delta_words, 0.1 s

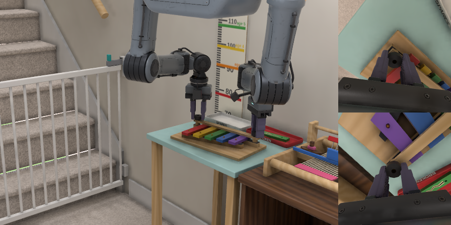R 314 557 1552, 1 100 0, -23 0 97, 27. L 117 555 1729, 1 100 0, 98 -1 -22, 27. Base. Camera 622, 0 30 95, 100 -1 0

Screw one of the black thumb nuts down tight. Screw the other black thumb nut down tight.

R left 4 away 3 cw 10 close 27 L right 0 tipaway 0 close 27 B500500500
